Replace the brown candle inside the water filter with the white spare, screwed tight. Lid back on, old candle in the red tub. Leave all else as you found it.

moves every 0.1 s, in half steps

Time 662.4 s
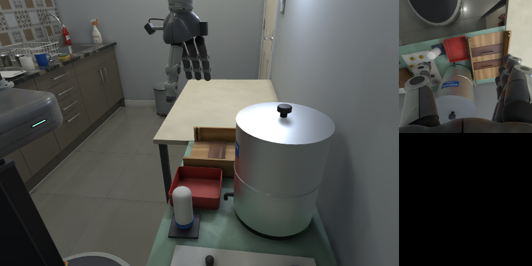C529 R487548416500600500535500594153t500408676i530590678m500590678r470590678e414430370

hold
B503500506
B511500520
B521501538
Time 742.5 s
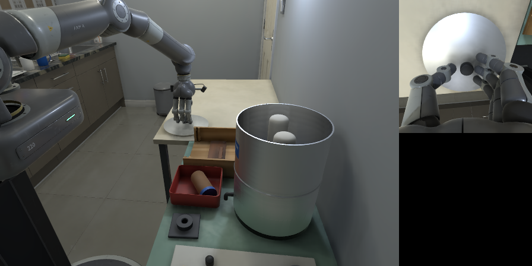C529 R475622518498600493478493403038t500468676i530529678m500529678r470530678e431507448

Rt500511500m500489500r500489500
Rt500501500i500501500m500501500r500501500
Rt500502498i500502499m500500499r500502499
Rt500510495i500498498m500495497r500499498
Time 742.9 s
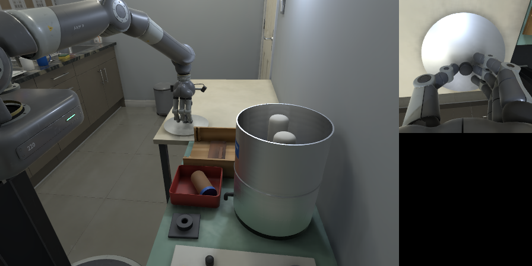C529 R475622518498600493478493403029t500474675i530524677m500526678r470525677e431507448

Rt500522492i500488497m500486497r500488497
hold
Rt500516494m500485496
R501490498t500514495i500495499m500481494r500495499
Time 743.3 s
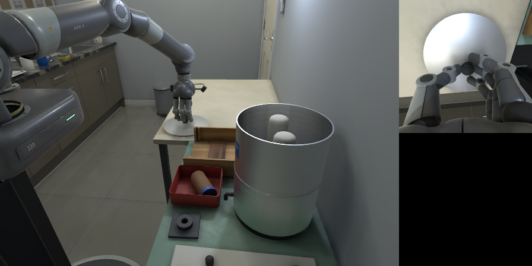C529 R475622518498600493478493403025t500480673i530513675m500528679r470514675e431507448

R501480498t500514495m500479493
R500470500m500479494
R500466500t500513496
R500462500t500512496
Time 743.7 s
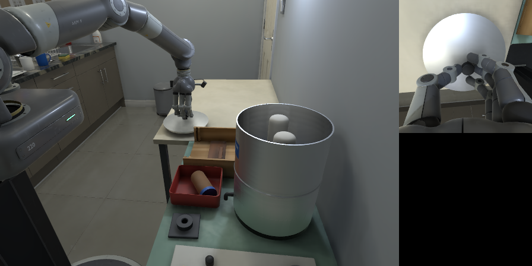C529 R475615518498600493478493403024t500481674i530511674m500529679r470512674e430502448

R500466500t500511496
R500478500t500510497i500501501m500480494r500500501
Rt500509497m500481495r500501501
Rt500508497i500501501
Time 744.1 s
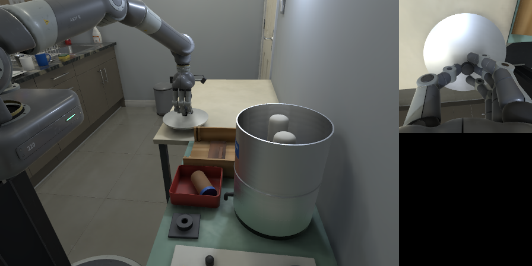C529 R475612518498600493478493403025t500480675i530512675m500528680r470512675e430499447

Rt500508498i500502501m500484496r500502501
R498494499t500506498i500502501m500485496r500503501
R498474499t500505499i500502501
R501448498i500502501m500486496r500502501
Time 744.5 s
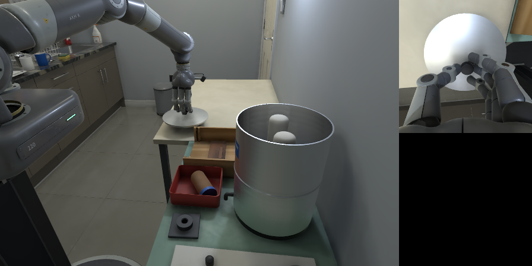C529 R475608518498600493478493403025t500479676i530514676m500527680r470515676e430498447

R507420486t500505499m500487496r500502501
R515406471t500505498i500502500
R526410450t500504498m500488496
R535420432i500502500r500502500
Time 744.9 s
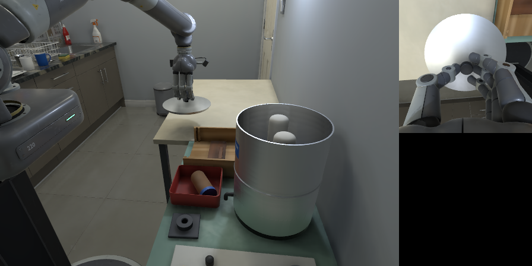C529 R479590510499600494478494403026t500477676i530516677m500526679r470516677e429482442

R540428423m500488496
R541434419t500507498i500499500m500488496r500500499
R543438415t500510497m500487496r500498500
R545438416t500511496i500498499
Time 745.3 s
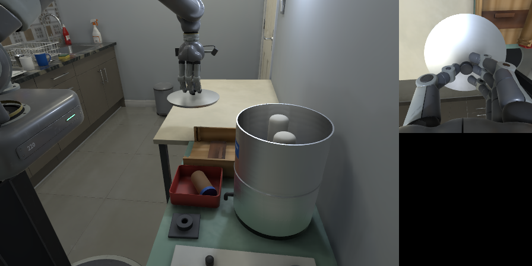C529 R488576492499600494478494403025t500477676i530515677m500525679r470516677e430465432

R545438416m500486496r500498500e514444448
R543440415i500498500
R542438417t500509497i500499500
R544438418
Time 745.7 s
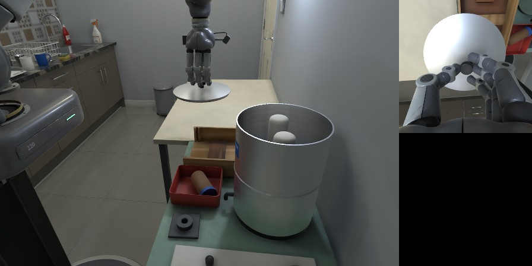C529 R498562474499600494478494403025t500478676i530514676m500526679r470515677e432453420

R544438418t500508498
R543440415i500501500
R543444415t500507498m500486496
R544450414m500488496r500501500
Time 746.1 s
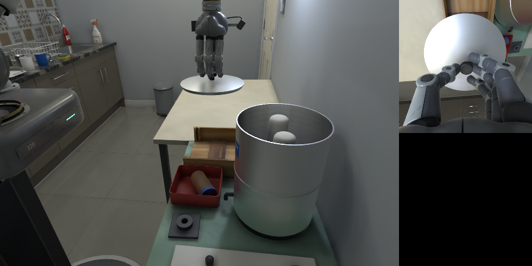C529 R507550456499600494478494403025t500477676i530514676m500525679r470515676e433445409

R549456411
R548464407t500507498i500501501
R549476403m500487496
R549484403
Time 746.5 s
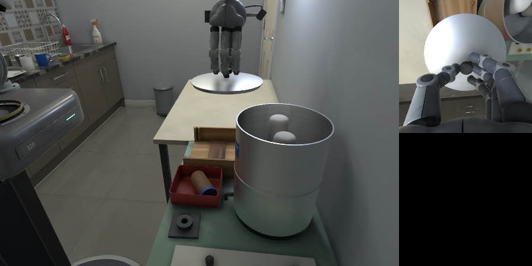C529 R518543435498600493478493403025t500477676i530515677m500525679r470516677e435440400

R551492404
R551498404t500506498
R550502401
R550502401
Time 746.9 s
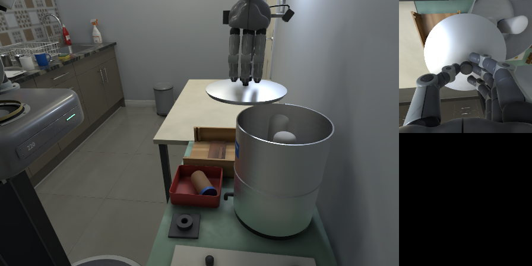C529 R529543413498600493479493403025t500477676i530516677m500525679r470516677e440440393

R550502401m500488496r500501500
R549502403
R551502404
R548502407
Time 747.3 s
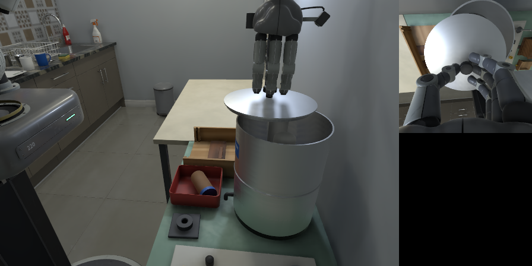C529 R540544392498600493479493403025t500477676i530516677m500525679r470517677e447443387

R538502424
R527500448
R513498475t500507498
hold
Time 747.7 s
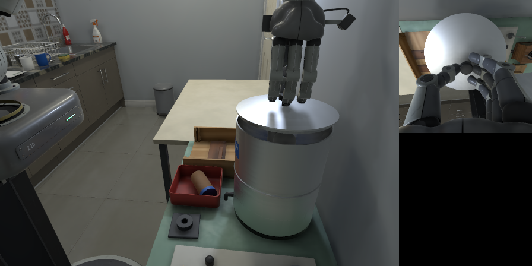C529 R545544382498600493479493403025t500477676i530516677m500525679r470517677e452445383

hold
hold
R501514503
R502528505
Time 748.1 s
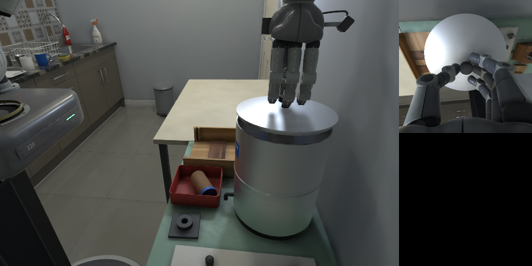C529 R545547383498600493478493403025t500477676i530516677m500525679r470517677e452445383

R502528507
R501520504
R498516499
R498514499
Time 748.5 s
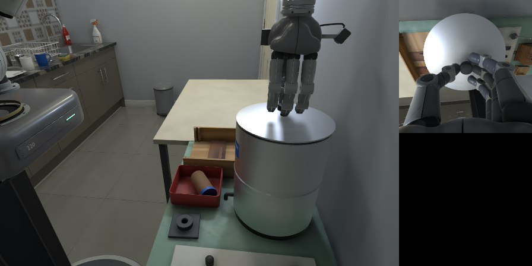C529 R545551383498600493478493403025t500477676i530516677m500525679r470517677e454447384

R500508500
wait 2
R500504500t500503499m500494498
Rt500499500m500499500
Rt500498500i500502500m500501500r500502500
Rt500497500i500503500m500503500r500503500
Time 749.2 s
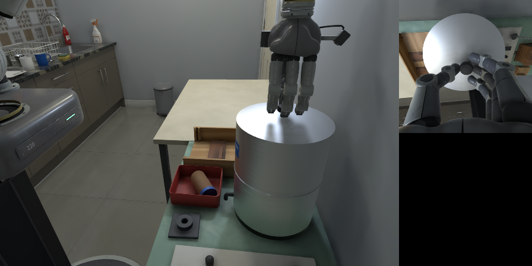C529 R545552383498600493478493403028t500476676i530516677m500527679r470517677e454447384

Rt500496500i500505500m500504500r500505500
Rt500494500i500509501m500505500r500507501
Ri500509501m500502499r500507501
Rt500497500m500499499r500506501
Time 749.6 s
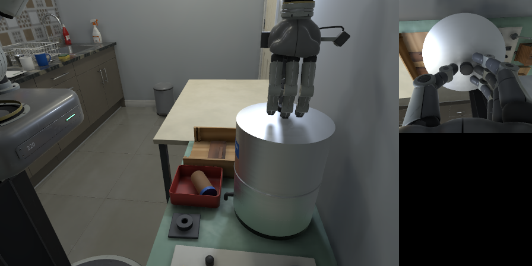C529 R545552383498600493478493403038t500470676i530524678m500531679r470524677e454447384

Ri500504500m500497499
hold
R500486500t500493500i500509500m500506500r500509501
R500466500t500484499i500517500m500515500r500517500
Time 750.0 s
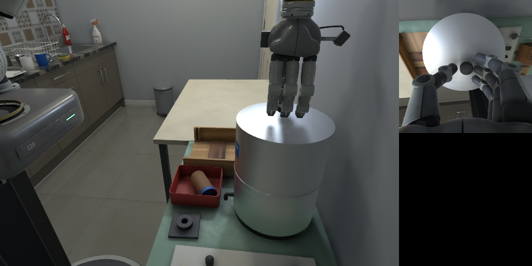C529 R545551384498600493478493403039t500468676i530529678m500530678r470529678e454447384

R496446499t500477499i500523500m500522500r500522500
R486434497t500479500i500520500m500521500r500521500
R466436494t500486500i500513500
R436450490
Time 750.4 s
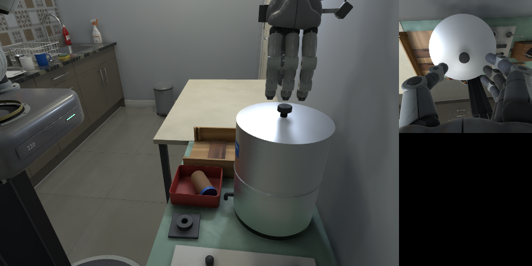C529 R542538383499600493478493403085t500446676i530553678m500554679r470553678e448441382

R415460487
R406462484
R416468485
R438478489
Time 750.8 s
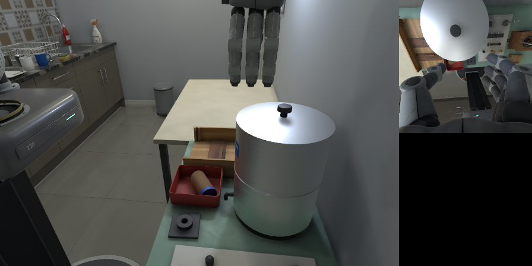C529 R523530380500600493479493403089t500443676i530555678m500556678r470555678e430430377

R464488494
R485496499
hold
hold
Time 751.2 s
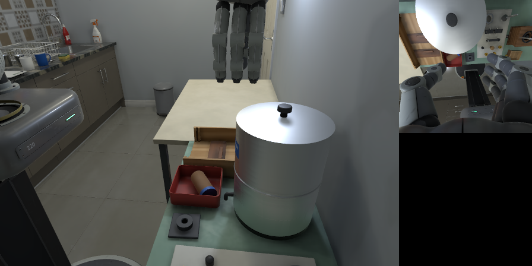C529 R518528379499600493478493403089t500443676i530555678m500556678r470555678e426428375

hold
hold
hold
hold
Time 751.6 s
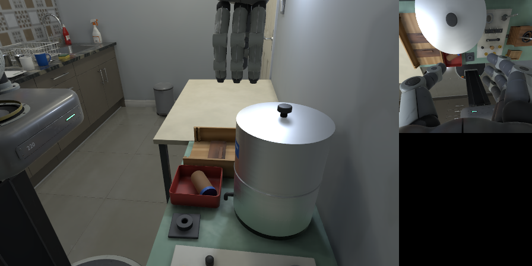C529 R518528379498600493478493403089t500443676i530555678m500556678r470555678e426428375

hold
hold
hold
hold
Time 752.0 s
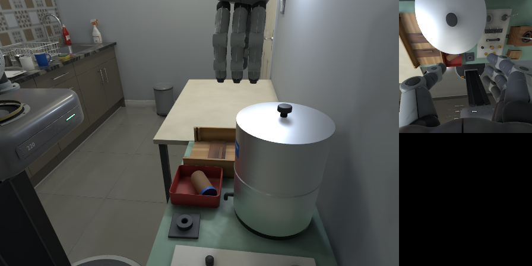C529 R518528379498600493478493403089t500443676i530555678m500556678r470555678e426428375

done
